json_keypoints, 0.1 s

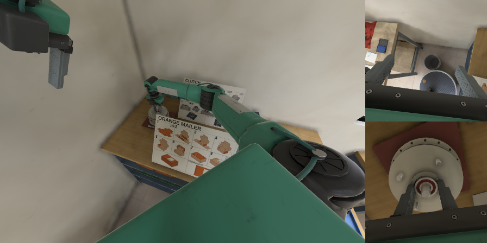R 766 -202 111, 1 -1 -100, -86 -52 0, 40. L 379 100 618, 10 59 -80, 64 -66 -40, 110. Base. Head -30 49. Camera 124 -40 714, 57 -33 -75, -50 -87 0
{"right": {"points": [765.7, -201.5, 230.8, 792.1, -186.9, 110.8, 740.7, -218.1, 110.8]}, "left": {"points": [367.1, 29.7, 715.0, 420.4, 57.4, 592.4, 337.0, 142.6, 644.3]}, "base": [0.0, 0.0, 0.000], "head": [-0.520, 0.851]}

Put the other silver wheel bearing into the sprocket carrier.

{"right": {"points": [765.8, -202.1, 230.6, 797.8, -184.2, 110.6, 735.0, -222.2, 110.6]}, "left": {"points": [366.9, 29.4, 715.0, 420.3, 57.1, 592.5, 336.9, 142.3, 644.4]}, "head": [-0.518, 0.851]}
